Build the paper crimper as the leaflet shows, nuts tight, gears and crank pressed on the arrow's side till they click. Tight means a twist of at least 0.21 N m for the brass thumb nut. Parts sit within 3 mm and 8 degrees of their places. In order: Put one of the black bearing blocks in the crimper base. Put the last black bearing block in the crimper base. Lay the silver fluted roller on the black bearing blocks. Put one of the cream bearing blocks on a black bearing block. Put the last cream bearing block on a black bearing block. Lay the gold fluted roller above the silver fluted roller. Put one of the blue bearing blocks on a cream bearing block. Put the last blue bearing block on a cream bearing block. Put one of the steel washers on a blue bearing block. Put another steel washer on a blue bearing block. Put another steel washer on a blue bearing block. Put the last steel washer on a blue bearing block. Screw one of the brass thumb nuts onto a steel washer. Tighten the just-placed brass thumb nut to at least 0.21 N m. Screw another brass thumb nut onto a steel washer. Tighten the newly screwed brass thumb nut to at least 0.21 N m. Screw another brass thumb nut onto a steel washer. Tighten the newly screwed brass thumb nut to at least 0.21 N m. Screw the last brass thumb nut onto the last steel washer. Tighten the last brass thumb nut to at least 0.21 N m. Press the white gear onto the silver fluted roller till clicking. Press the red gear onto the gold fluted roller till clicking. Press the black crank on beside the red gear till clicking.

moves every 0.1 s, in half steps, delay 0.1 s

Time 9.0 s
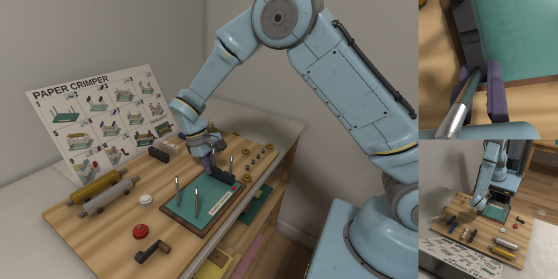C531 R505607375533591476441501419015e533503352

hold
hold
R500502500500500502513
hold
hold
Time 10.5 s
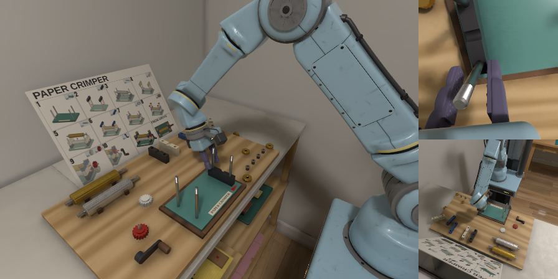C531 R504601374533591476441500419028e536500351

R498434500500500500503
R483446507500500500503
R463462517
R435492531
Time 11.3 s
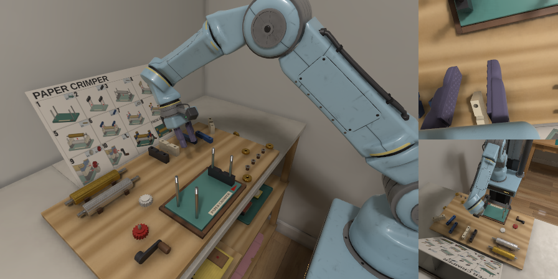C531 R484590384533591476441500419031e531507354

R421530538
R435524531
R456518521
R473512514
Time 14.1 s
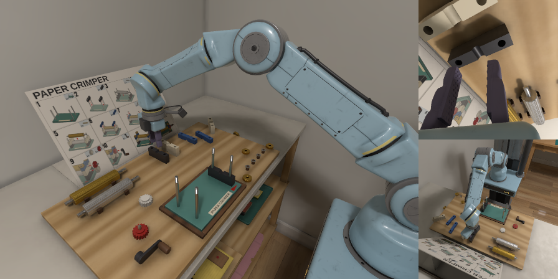C531 R463600399503600498572496430031e528520368

R511500511519406519500
R509500509521408516500
R509500509525408512500
R509500509529408510500
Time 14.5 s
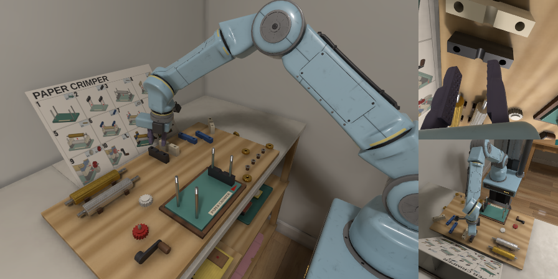C531 R465600401488599509599512494031e537512372

R509500509531410508500
R509500509534412505500
R509498509534418503500
R510500507530434500500
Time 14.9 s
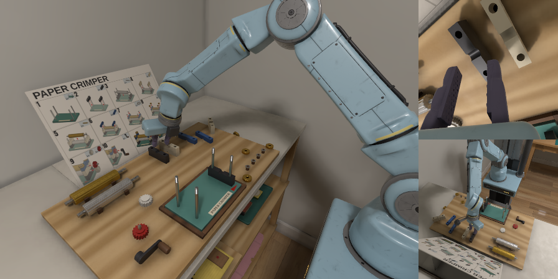C531 R467600403474594520579510560031e544507374

R506500504522456500500
R502500502510478501500
hold
hold
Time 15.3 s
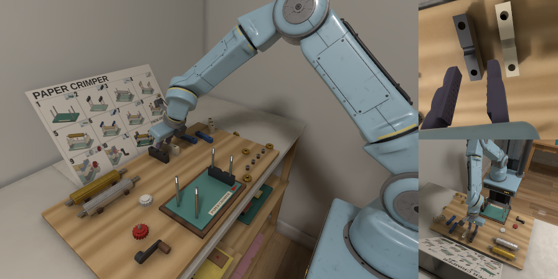C531 R468600404467591523559501581031e547504375

hold
R503506486
R506514472502500500500
R504524472
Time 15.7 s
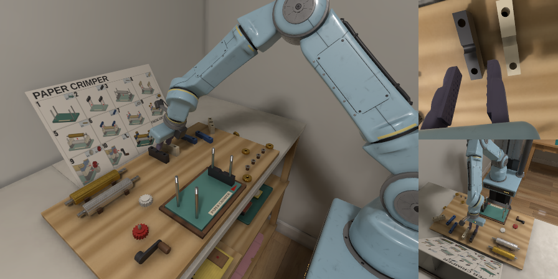C531 R469601402467592523559501581031e547504374

R503532482
R503538492
R500534496
R498528498
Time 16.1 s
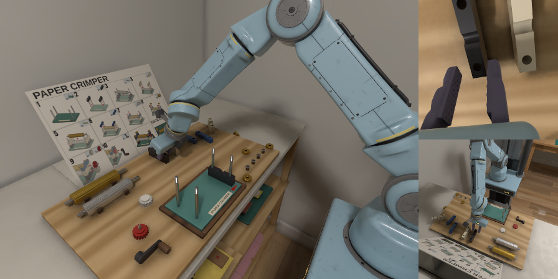C531 R469608399467591524559500581031e543505371

R498516496
R498508498
hold
hold
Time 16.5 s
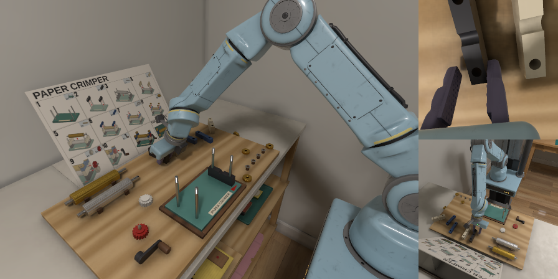C531 R469611398467591524559500581031e541507371

R500500498500500500469
hold
hold
hold
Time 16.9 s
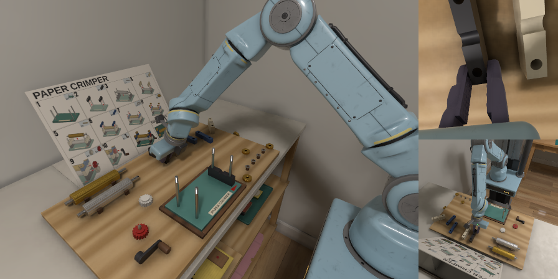C531 R469611398467591524559500581016e541507371

hold
hold
hold
hold
R500480498496508500500
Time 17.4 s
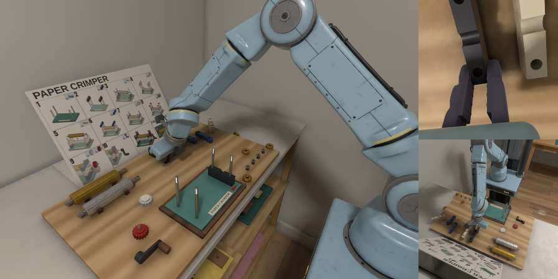C531 R469611398467591524559500581015e541507371

R502464494490522499500
R508460479476550500500
R511464463466576499500
R514466453464588497500
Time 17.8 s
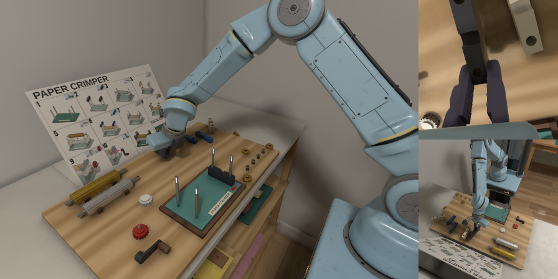C531 R470605395473594520578509562015e543504370

R514468447464594493500
R514470445467594491500
R514470445473594490500
R516470443477594486500
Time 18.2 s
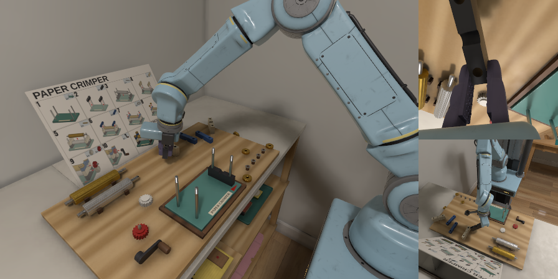C531 R473598383488599509599513493015e543500364

R514472443479594482500
R514470445483596481500
R516470445488596477500
R516470445492596473500
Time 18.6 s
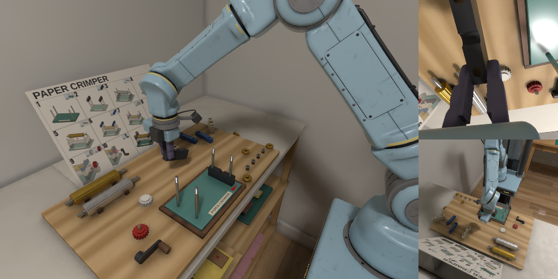C531 R476591371503600498570496428015e541497355

R514470445494596471500
R514470443498596470500
R516470445503592466500
R516470445507590462500
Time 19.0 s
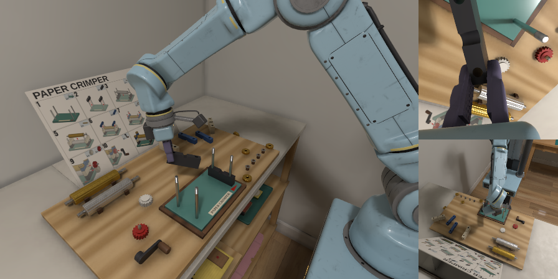C531 R480585359519597486503485401015e538496346

R514470449509586463500
R511478459508570469500
R508486473506546476500
R505494488503522488500
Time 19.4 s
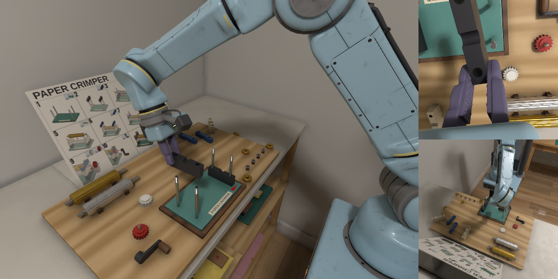C531 R482579349531592477446497416015e536496338

R502498496502506496500
hold
R500500502500500500500
R500502500
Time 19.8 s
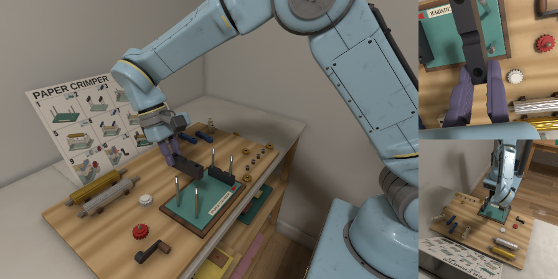C531 R483578348533591476441500419015e535496337

R499510492
R499518484
R499520484
R501520488
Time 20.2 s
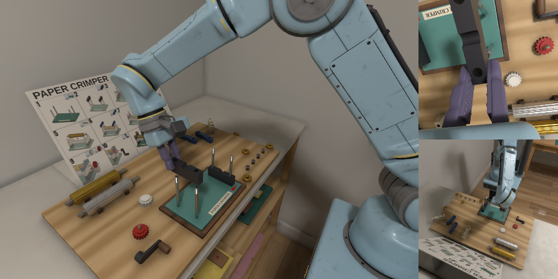C531 R483581346533591476441500419015e535496337

R501518492
R500514498
R500506500
R500502500
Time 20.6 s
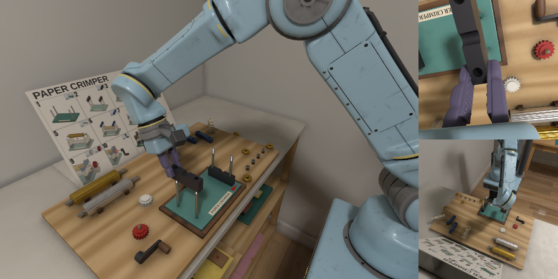C531 R483584344533591476441500419015e534497336

hold
hold
R500518500
R500536500
R500550500
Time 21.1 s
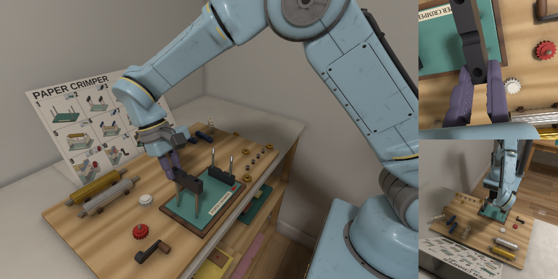C531 R483587344533591476441500419015e533498336

R500554500
R500558500
R500560500
R500552500
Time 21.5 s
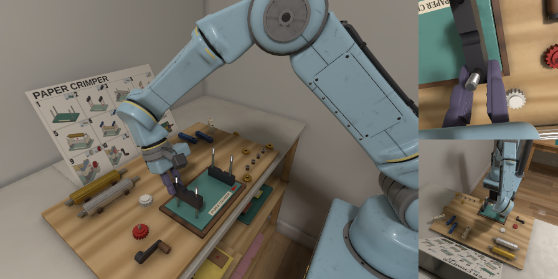C531 R483599344533591476441500419015e528503337

R500544500
R500530500
R500518500
hold
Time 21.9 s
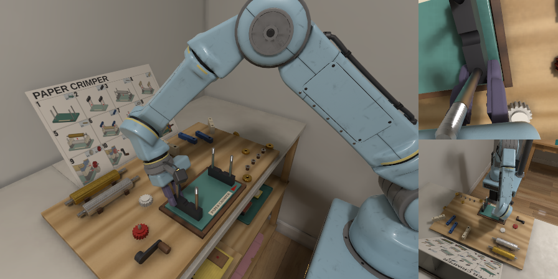C531 R483607344533591476441500419015e525507338

hold
R500502500500500500513
hold
hold
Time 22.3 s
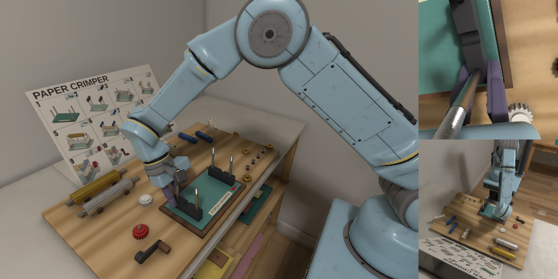C531 R483608344533591476441500419018e524508338

hold
hold
hold
R498488498
R498474498
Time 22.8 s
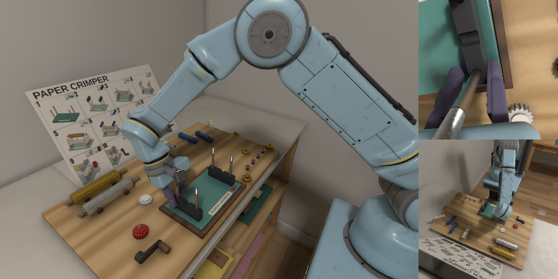C531 R483608344533591476441500419028e524508338

R498456498
R498444500
R500438500
R500438500500498502522
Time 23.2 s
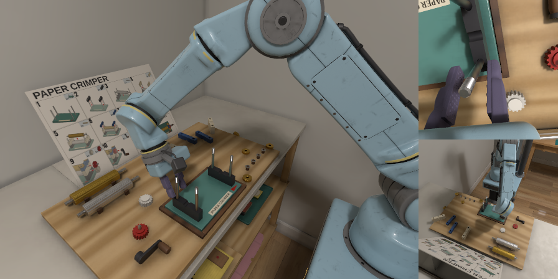C531 R482598344533591476441500419028e527504337

R496444502498490504500
R492454505497478510500
R475480516494454522500
R460506523490430531500
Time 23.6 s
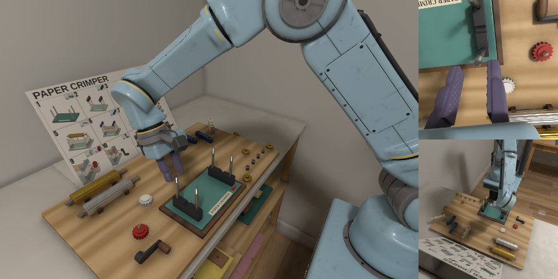C531 R481587345530593479451496413028e533498337

R450526530491416533500
R445530532493412534500
R445530532498412532500
R443532534502412530500
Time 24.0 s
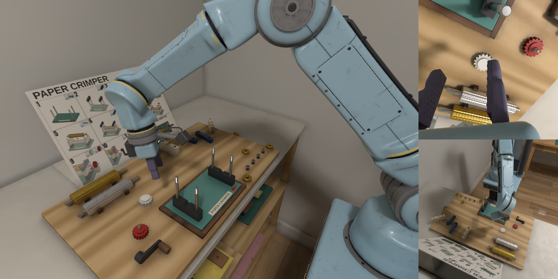C531 R470592351518598488514485402050e531501343

R443534532504412526500
R448532530506418523500
R458526525507434519500
R473516516505456512500
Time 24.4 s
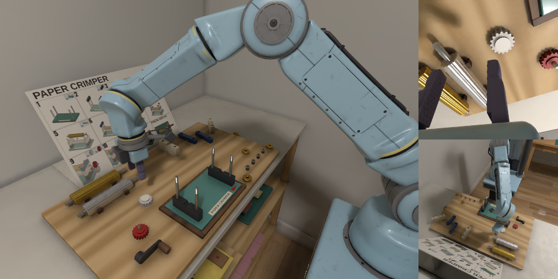C531 R458598358504600497571495430050e527508349

R485508509504478506500
hold
hold
R500500500500500500500
hold
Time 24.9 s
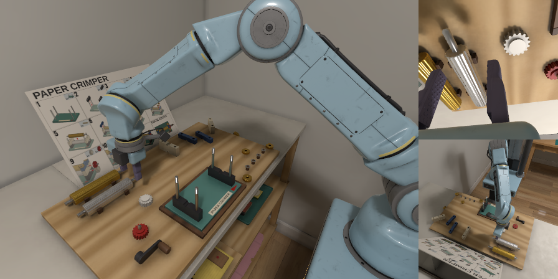C531 R456600359500600500581500441050e526510351

hold
R485504489500500500489
R464508477
R444510466
R437512463
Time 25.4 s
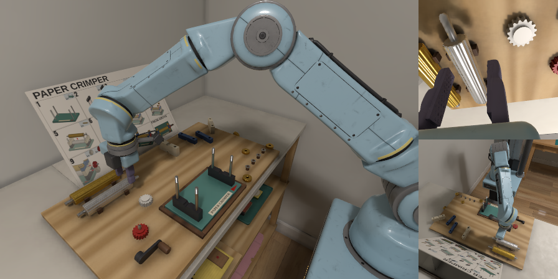C531 R451601356501600500581499441039e524513349

R448522468
R471532482500498502500
R488538493
R496540498
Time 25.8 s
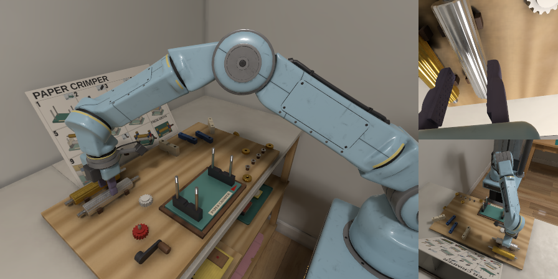C531 R442606351500600500581500441039e516522345

R498532502
R498518504
R498508502
hold
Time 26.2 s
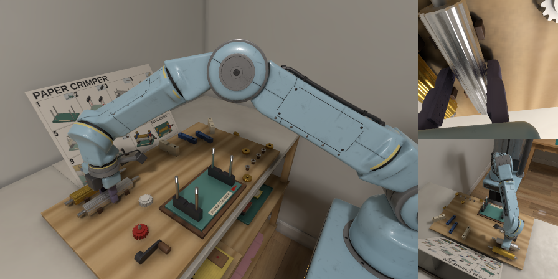C531 R441612351500600500581500442039e514526346

hold
R500500500500500500461
hold
hold
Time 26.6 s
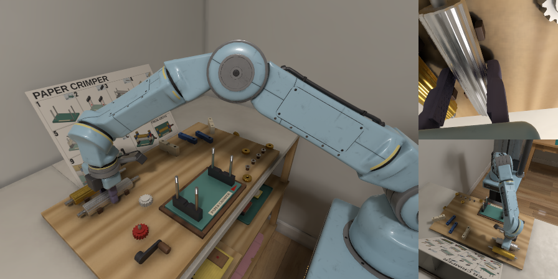C531 R441612351500600500581500442034e514526346

hold
hold
hold
hold
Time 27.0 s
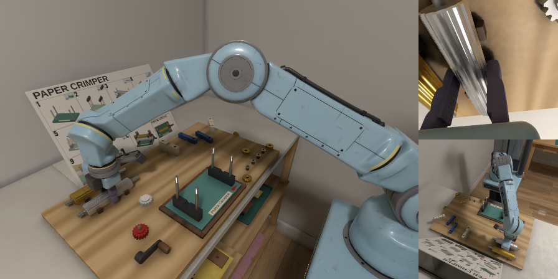C531 R441612351500600500581500441031e514526346

hold
R506478498
R518456499
R548438502
R576436506
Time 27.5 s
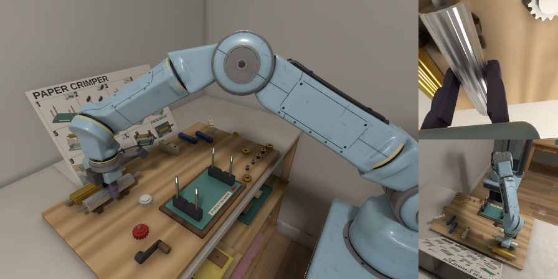C531 R444606351500600500581500442031e516522346

R592436505
R598438505
R600440506
R598442505e581424486
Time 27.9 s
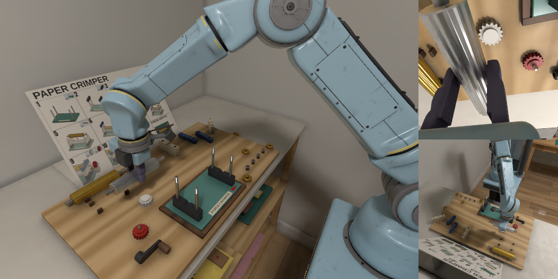C531 R463593352499600500581500441031e531503347

R600442506e586428482
R600442506
R602444506
R598454503
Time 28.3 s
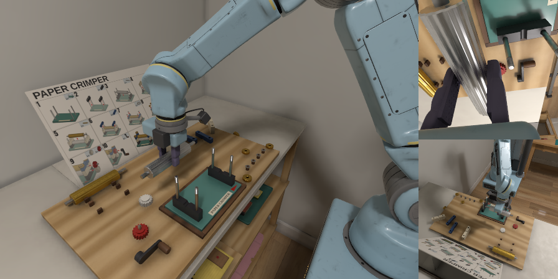C531 R485581353499600500581500441031e550487344

R594490505
R580536506
R550576504
R520592500
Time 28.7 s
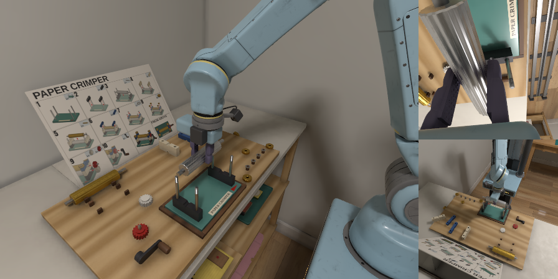C531 R503583354500600500581500442031e564479341

R504582500
R502558500
R500526500
hold
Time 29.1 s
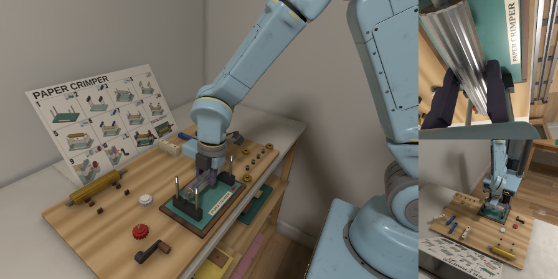C531 R505599354500600499581500442031e555484346

hold
hold
R502506500
R502514502500502500500
R502520502
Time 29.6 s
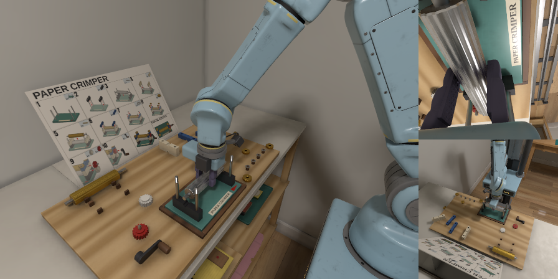C531 R505600354500600500581500442031e554485346

R500520500
R500518498
R498514500
hold
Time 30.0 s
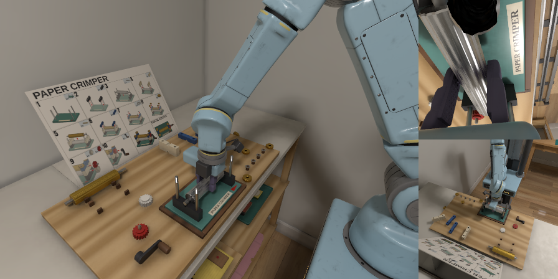C531 R505605354500600499581500441031e551487347

R500500500
hold
hold
R500502500500500500513
hold
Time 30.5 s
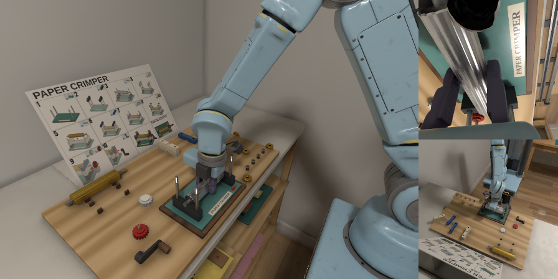C531 R505605354500600500581500441031e551488347

hold
hold
hold
hold
R502486498
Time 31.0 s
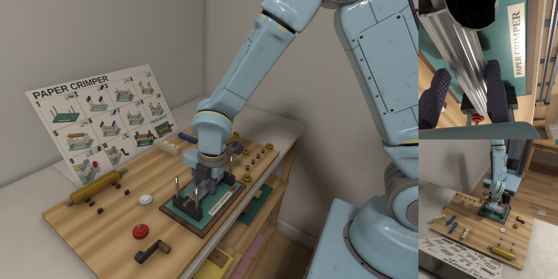C531 R505606354500600500581500441044e551488348

R502470498500502500486
R502448498500510500500
R500430502500526500500
R499414516500552500500
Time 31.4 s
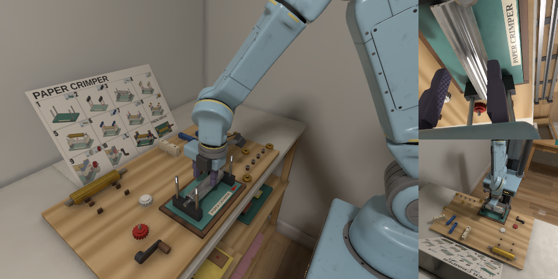C531 R505597354500600500577500436044e555485346

R499410534500572498500
R497434566500582498500
R495466594500586500500
R494498608498578500500
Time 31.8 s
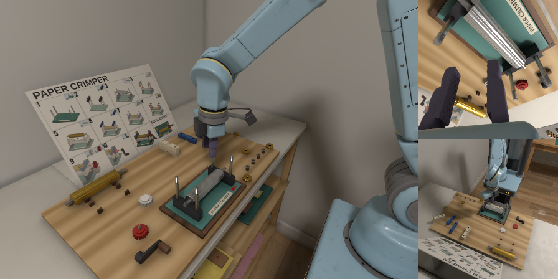C531 R505581364500600500533500406030e564479341

R494514610500570500500
R493522612500566498500
R493524612500564498500
R496522610500564500500
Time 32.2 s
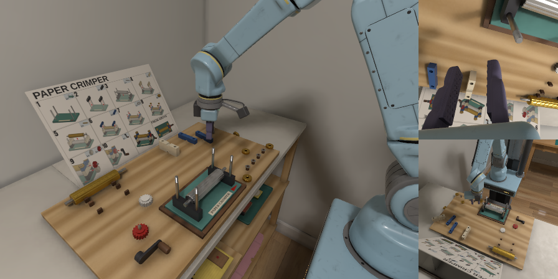C531 R503584388500600500481500402030e558484350

R494520610502566500500
R494522610502564500500
R494522610500564500500
R496522608500564500500
